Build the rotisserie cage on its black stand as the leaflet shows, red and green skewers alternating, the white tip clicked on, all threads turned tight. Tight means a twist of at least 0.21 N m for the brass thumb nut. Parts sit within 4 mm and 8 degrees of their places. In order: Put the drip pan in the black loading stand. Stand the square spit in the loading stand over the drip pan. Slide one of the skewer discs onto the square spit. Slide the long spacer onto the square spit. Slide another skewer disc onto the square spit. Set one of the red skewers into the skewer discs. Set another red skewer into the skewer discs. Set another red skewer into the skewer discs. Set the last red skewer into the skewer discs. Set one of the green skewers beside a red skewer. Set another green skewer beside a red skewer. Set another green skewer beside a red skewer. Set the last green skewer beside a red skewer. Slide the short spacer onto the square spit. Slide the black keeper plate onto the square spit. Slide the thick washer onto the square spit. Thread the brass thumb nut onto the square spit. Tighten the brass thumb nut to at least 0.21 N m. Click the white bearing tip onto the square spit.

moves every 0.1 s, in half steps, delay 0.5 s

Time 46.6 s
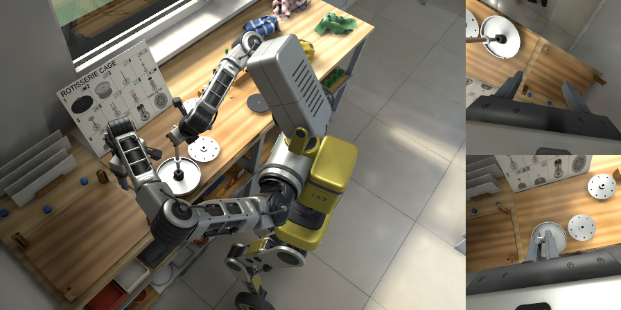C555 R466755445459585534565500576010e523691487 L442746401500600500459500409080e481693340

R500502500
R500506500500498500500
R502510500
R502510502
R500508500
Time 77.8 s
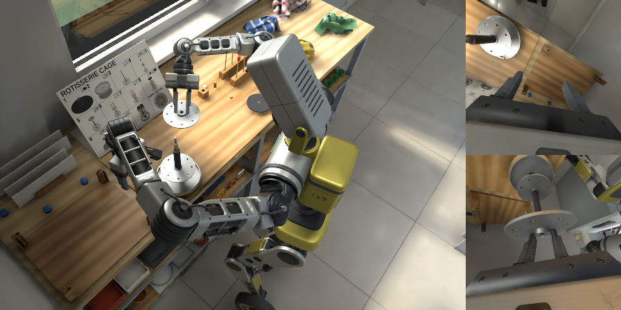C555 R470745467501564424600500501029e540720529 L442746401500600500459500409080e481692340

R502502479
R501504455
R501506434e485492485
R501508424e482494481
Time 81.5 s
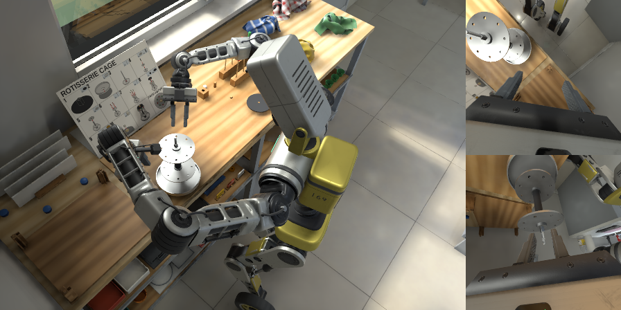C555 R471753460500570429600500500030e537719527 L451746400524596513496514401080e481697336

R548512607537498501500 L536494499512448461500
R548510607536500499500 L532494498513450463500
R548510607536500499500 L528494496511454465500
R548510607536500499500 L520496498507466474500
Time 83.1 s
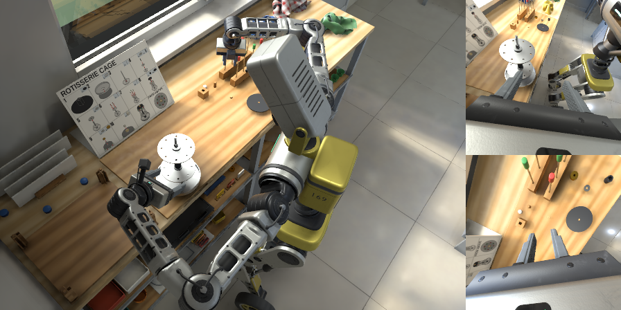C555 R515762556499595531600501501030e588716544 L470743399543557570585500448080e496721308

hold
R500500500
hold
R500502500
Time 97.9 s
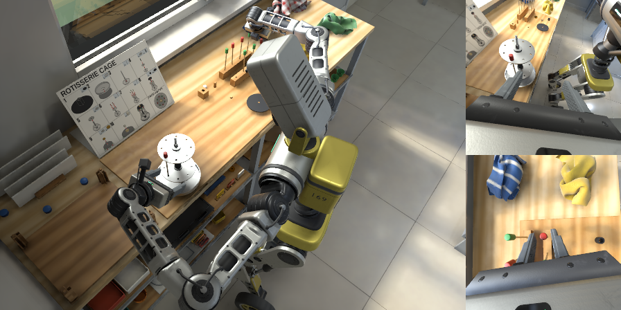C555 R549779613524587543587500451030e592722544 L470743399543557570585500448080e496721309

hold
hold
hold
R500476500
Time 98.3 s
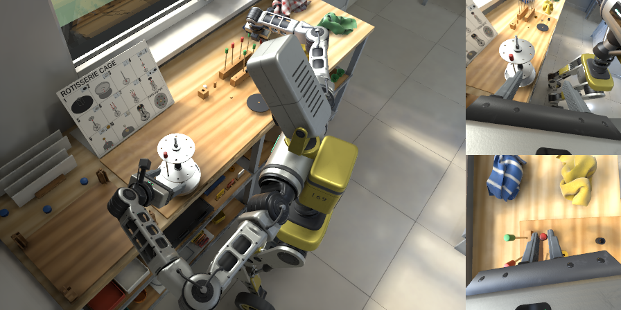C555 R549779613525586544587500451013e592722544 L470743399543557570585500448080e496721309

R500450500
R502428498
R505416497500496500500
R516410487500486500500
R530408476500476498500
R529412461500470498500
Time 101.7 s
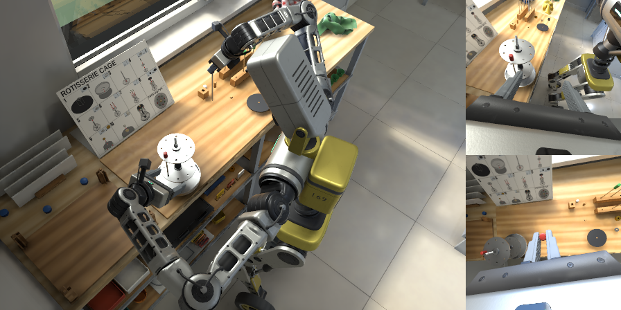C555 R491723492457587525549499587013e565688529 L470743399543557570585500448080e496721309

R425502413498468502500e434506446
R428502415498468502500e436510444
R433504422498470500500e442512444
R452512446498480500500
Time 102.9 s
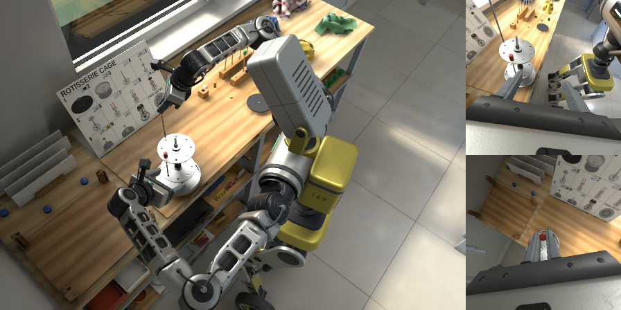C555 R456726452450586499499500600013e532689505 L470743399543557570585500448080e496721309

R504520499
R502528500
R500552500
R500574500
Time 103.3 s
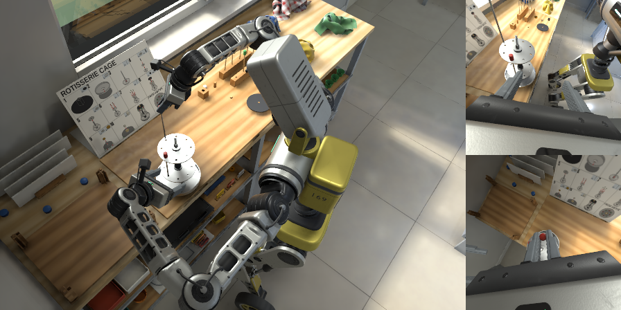C555 R456726452450586499499500600013e532689505 L470743399543557570585500448080e496721309

R500584500
R500586500
R500578500
R502566500
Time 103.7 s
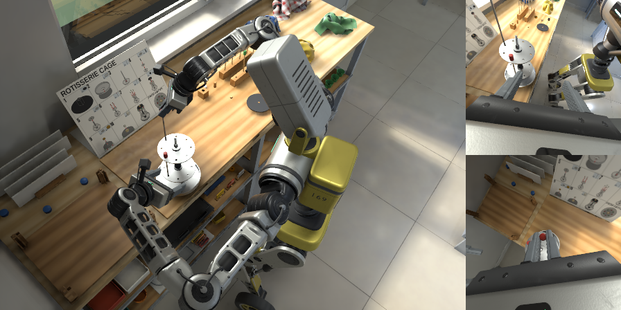C555 R457731452448585500499500600013e533690506 L470743399543557570585500448080e496721309

R502550500
R500538500
R500530500
R502526500
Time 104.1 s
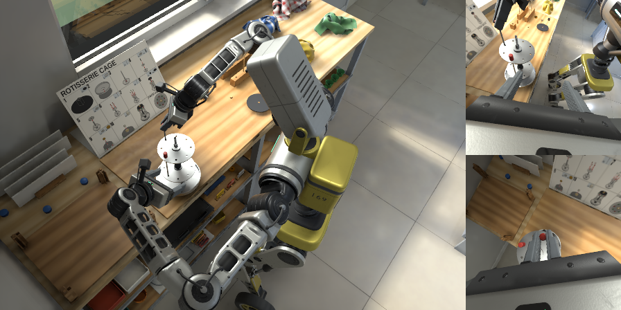C555 R457752452448586500499500600013e529698509 L470743399543557570585500448080e496721309

R500514500
R500504500
hold
hold
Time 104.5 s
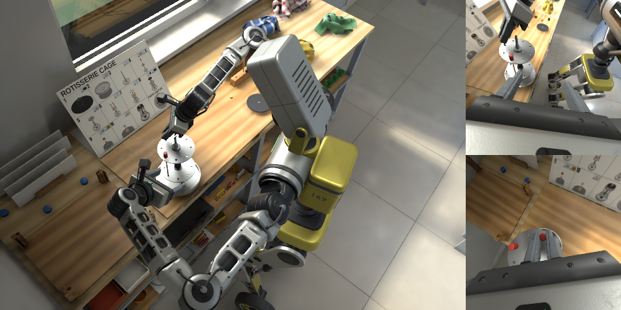C555 R457761451448586500499500600013e527702509 L470743399543557570585500448080e496721309

R500500500500500500511
hold
hold
hold
hold
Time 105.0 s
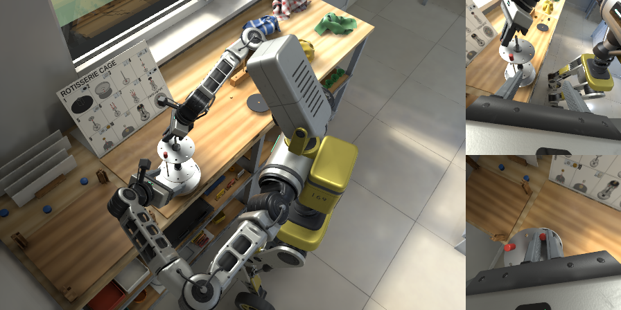C555 R457763452448586500499500600013e527703510 L470743399543557570585500448080e496721309

hold
R506488501e506488501
R518470500e515476505
R532458516500504500507
R542460545500514500500
R544474575498522500500
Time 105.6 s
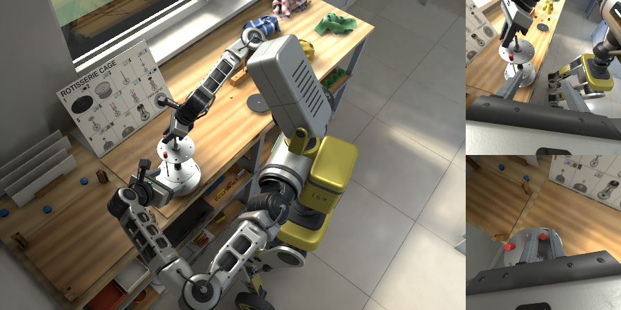C555 R457763451448586500499500600024e527703510 L470743399543557570585500448080e496721309

R539492594500528500500
R537504603500532498500
R535506603500534498500e556500546
R536506605500534498500
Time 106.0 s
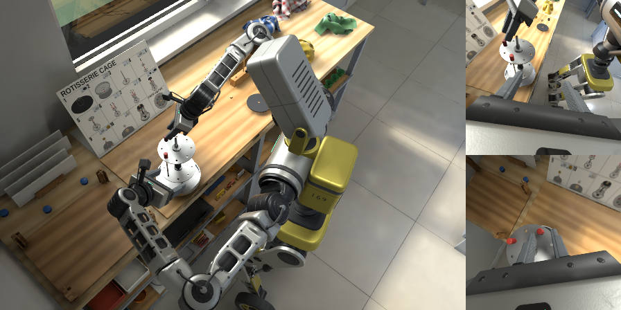C555 R464755456448585502504500600031e533698513 L470743399543557570585500448080e496721309

R538506605500532500500
R538508605502532500500
R537506603502532498500
R537506603500534498500e559512529
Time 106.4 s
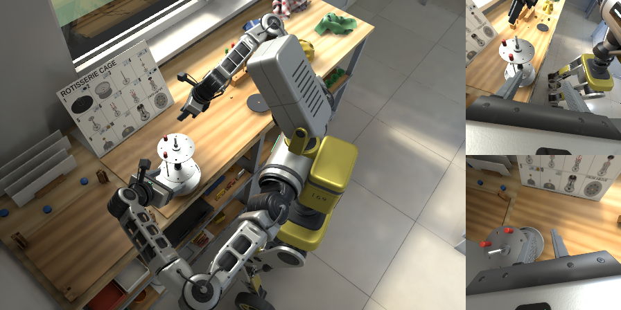C555 R472755477450586513526501596031e545698525 L470743399543557570585500448080e496721308

R538506605500534500500
R538506605500532500500
R537508603500532498500
R537506603502532498500
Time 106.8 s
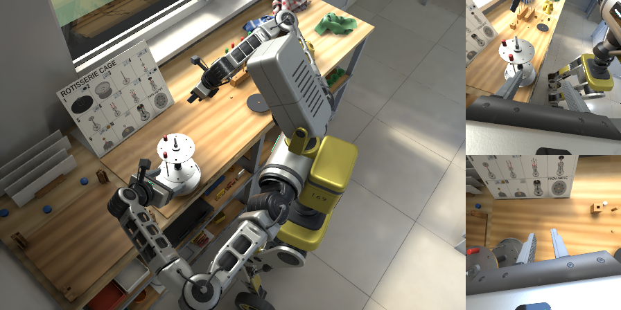C555 R480756500455586525549500587031e558701534 L470743399543557570585500448080e496721308

R539506602502532500500e547518513
R539506602500534500500e543516510
R539506602500534500500e538518509
R539506602500532500500e532518506
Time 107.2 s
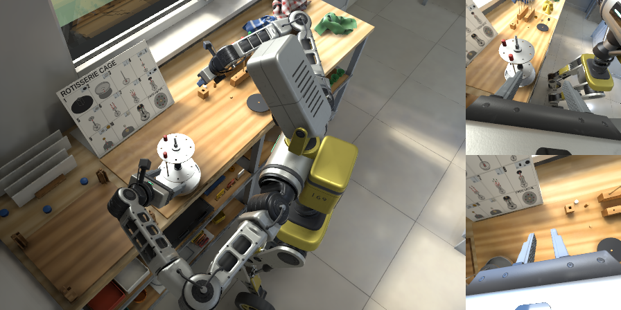C555 R488758523463586534569501572031e571706540 L470743399543557570585500448080e496721308

R539506602500532500500
R539506602502532500500
R539508600502532498500
R539506600500534498500
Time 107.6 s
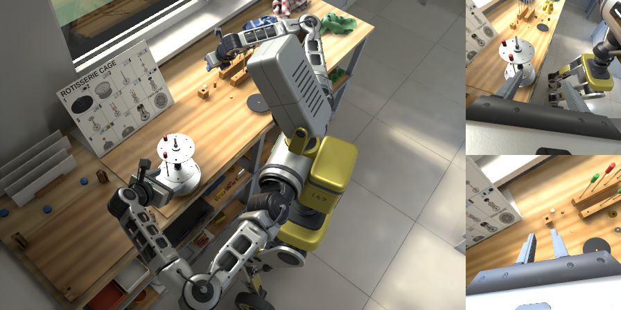C555 R497759545473586542585501553031e581710542 L470743399543557570585500448080e496721308

R539504600500534500500
R538506598500532500500
R538508596500530500500e490498500
R529514574502524500500
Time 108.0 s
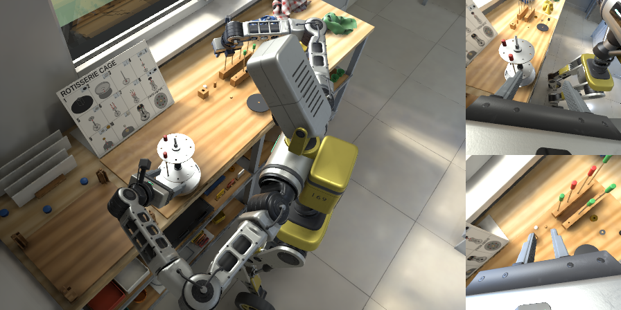C555 R505761568484586548595500531031e586714543 L470743399543557570585500448080e496721308

R515520542502514500500
R505522515
hold
R500502500
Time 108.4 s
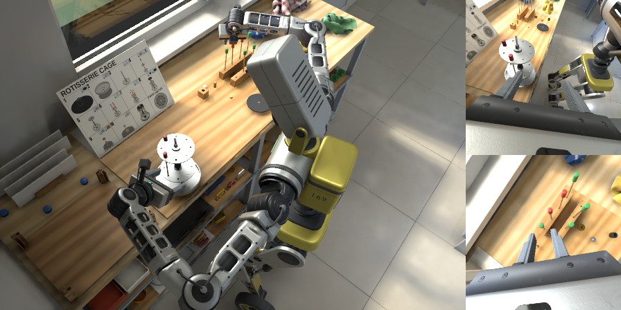C555 R514762589497587549600500507031e586715543 L470743399543557570585500448080e496721308

hold
hold
R497514507
R499528515
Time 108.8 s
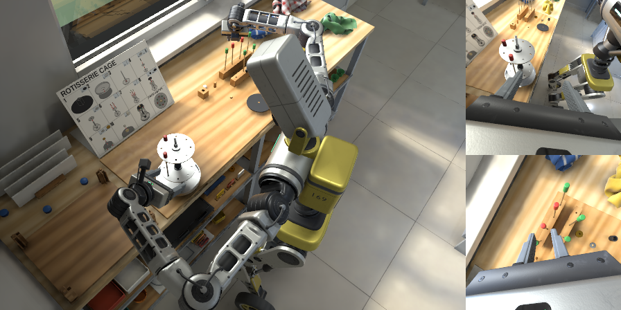C555 R516766595500587550600499501031e584715543 L470743399543557570585500448080e496721308

R500536518
R498536521
R500534518
R500532518
R501526516
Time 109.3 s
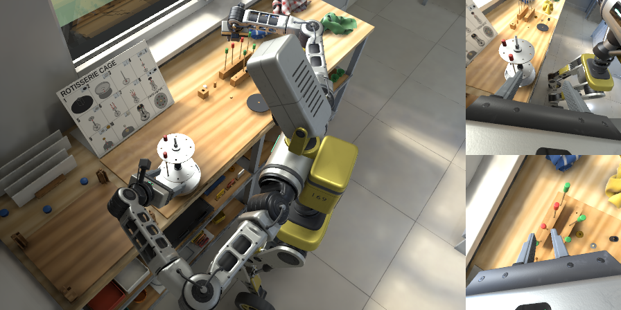C555 R516768596500587550600500501031e584716544 L470743399543557570585500448080e496721308

R500520512
R499512506
hold
hold
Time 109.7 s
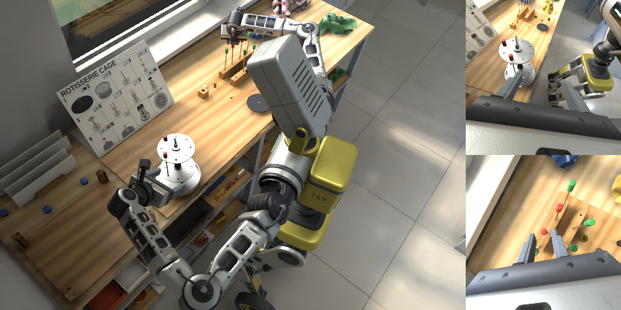C555 R516775600500587550600500501031e582718544 L470743399543557570585500448080e496721308

R502500498500500500470
hold
R500500500
hold
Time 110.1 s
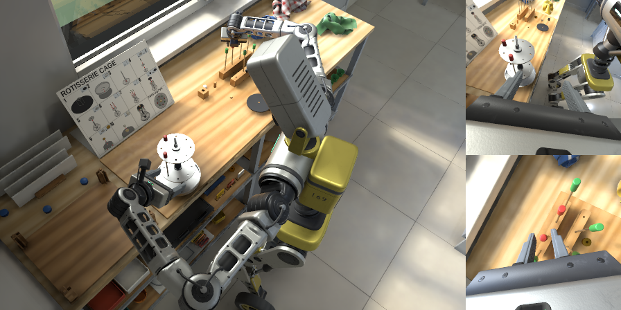C555 R516779603500587550600500501031e580719544 L470743399543557570585500448080e496721308

hold
R498500500500500502500
hold
hold
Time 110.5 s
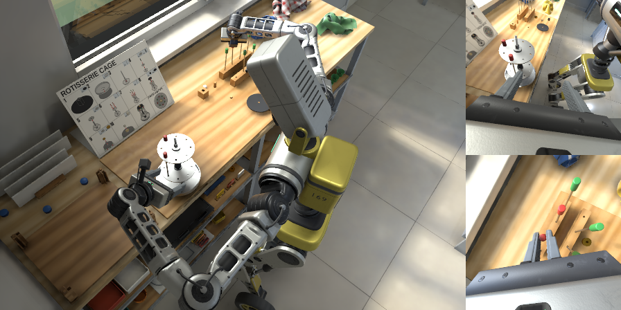C555 R516779602500587550600499501013e580719544 L470743399543557570585500448080e496721309

R498476500
R498452500
R498428500
R498416500500498502500
R498406500500490502500e509468494
R500400500500484500500
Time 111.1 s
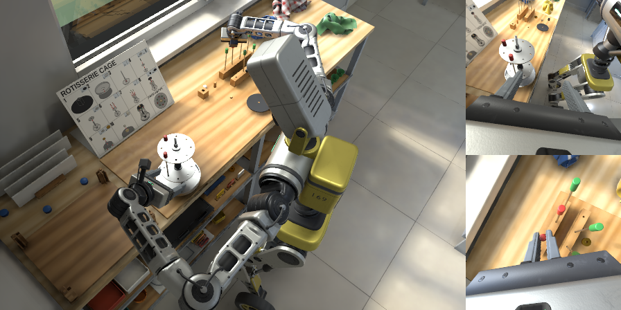C555 R516779602500587550600499501013e580719544 L470743399543557570585500448080e496721309

R498394500500480500500
R495394497500478500500
R493396485502474500500
R490402469502472500500
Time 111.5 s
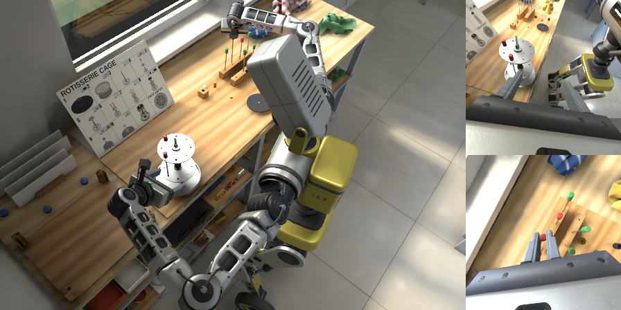C555 R516763602499587550600500503013e582714543 L470743399543557570585500448080e496721308

R485420444500470498500
R478442421500470498500
R475466405500472500500
R475486397500474500500e520494498
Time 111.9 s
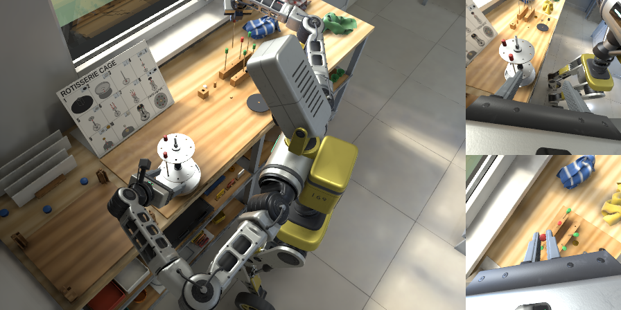C555 R515743602492587549599501516013e582709542 L470743399543557570585500448080e496721309

R475498395498476500500e516492497
R474502393498478500500
R474504393498478500500
R474504393498476500500
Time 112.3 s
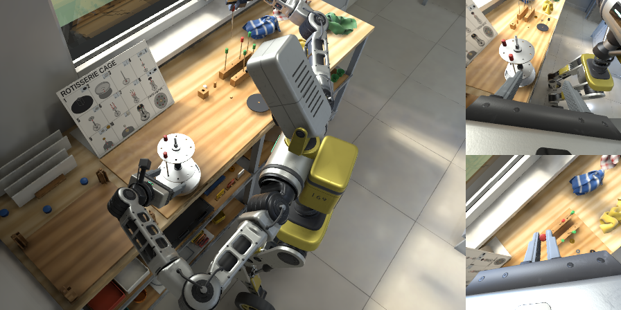C555 R511724588480586546592500540013e586704540 L470743399543557570585500448080e496721309

R474502393498476500500
R474502393498476498500
R474502391500476498500e478476490
R474502391500476500500e475474489
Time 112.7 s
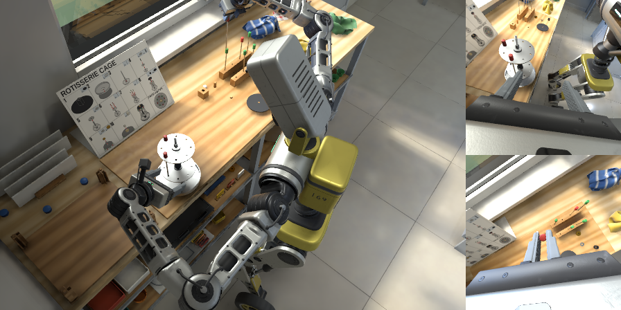C555 R506723565472586542583500556013e588703540 L470743399543557570585500448080e496721309

R474502393498476500500e471472486
R475502395498476500500
R474500393498476500500
R474500393498478500500
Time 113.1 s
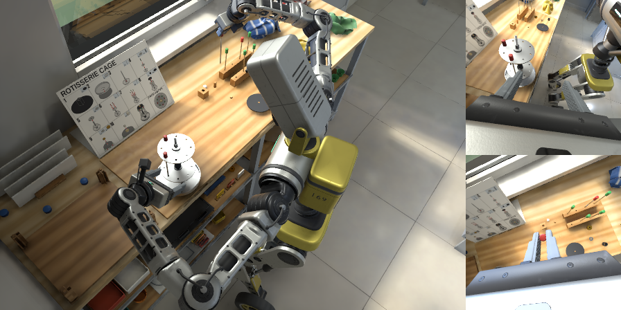C555 R501723544466586537573500568013e585701539 L470743399543557570585500448080e496721309

R474500393500478500500e454468473
R476500393500476500500e453466469
R476500393500476500500e450468465
R476500393498476500500e447472462
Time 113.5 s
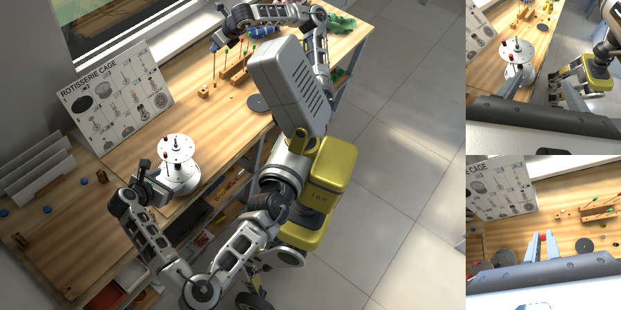C555 R495723518459586529558499582013e577694535 L470743399543557570585500448080e496721309

R474500393498476500500e447476458
R474500393498476500500e446476454
R476500393500476500500
R476500393500476500500
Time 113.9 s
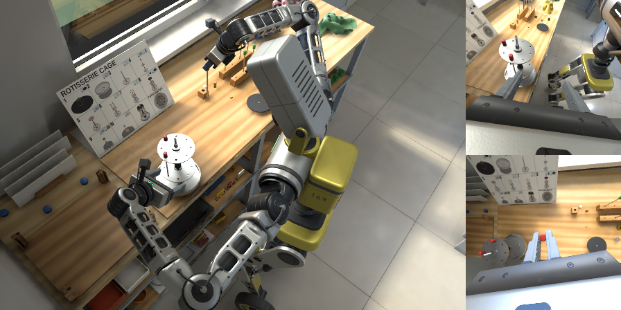C555 R489723494455587522543499590013e566686528 L470743399543557570585500448080e496721309

R476502393500476500500
R477500395498476500500e451488440
R477500397498476502500e457490439
R481502406500478502500e459494441
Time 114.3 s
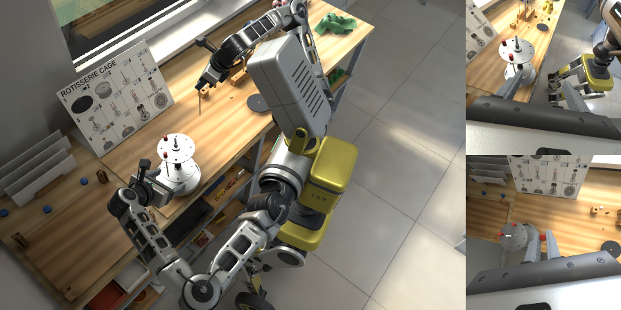C555 R485723474452587514528500596013e557682521 L470743399543557570585500448080e496721309

R487512435500486500500
R494518469498494500500
R498514492
R500506500
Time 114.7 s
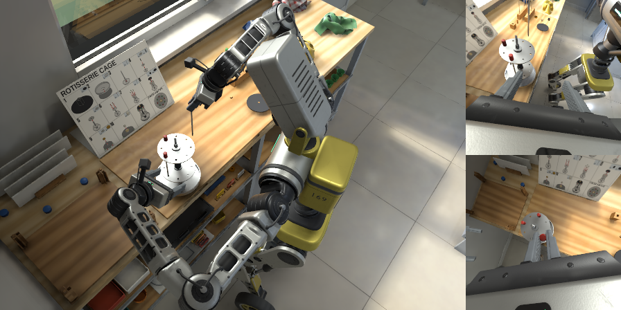C555 R479723448451587504508500600013e543678505 L470743399543557570585500448080e496721309

hold
hold
R500508500
R500518502500500498500
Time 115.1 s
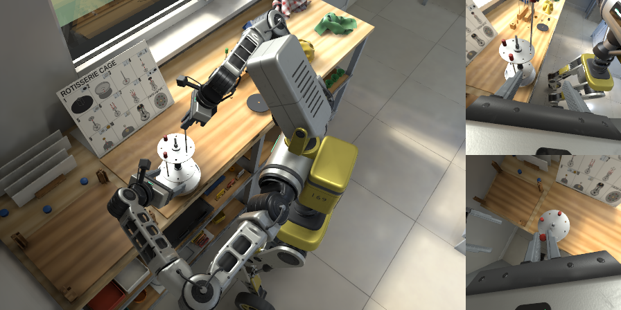C555 R476726436450587500500500600013e538679499 L470743398543557570585500448080e496721309

R500528500
R500538500
R500558500
R500576500
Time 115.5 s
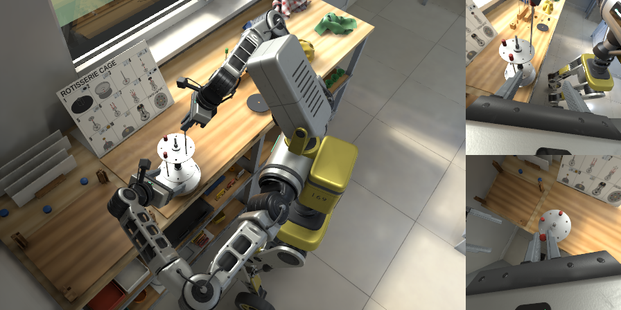C555 R476727436450587500500500600013e538679499 L470743399543557570585500448080e496721309

R500582500
R500582500e482520500
R502570500
R502556500
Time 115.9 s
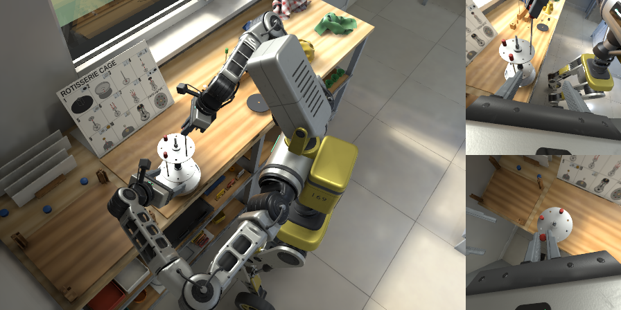C555 R476736436451587500500500600013e536682500 L470743399543557570585500448080e496721308

R500542500
R500534500
R502528500
R500524500
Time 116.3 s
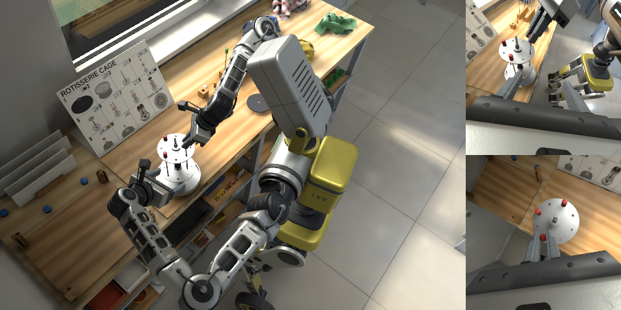C555 R476752436451587499499500600013e532686500 L470743399543557570585500448080e496721308

R500514500
hold
hold
R500498502500500500511
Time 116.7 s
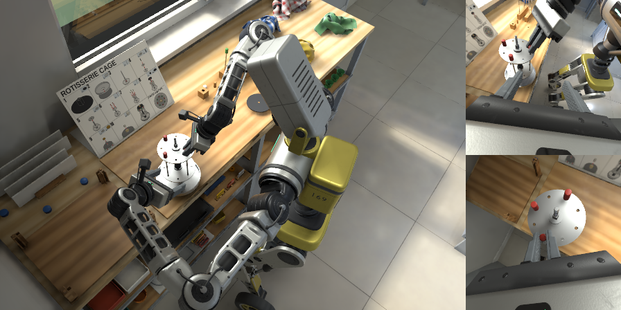C555 R476761436451587499499500600013e529689499 L470743399543557570585500448080e496721308

hold
R500500500
hold
R502496500
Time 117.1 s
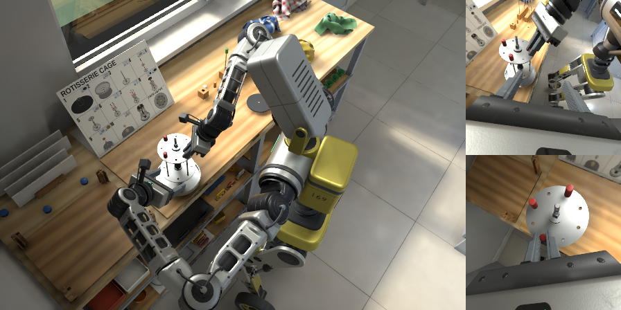C555 R476763436451587499499500600013e528691499 L470743399543557570585500448080e496721309

R512480500
R524462505500500500507
R533456532500508500500
R535462562500518500500e551472543
R532482589500526500500
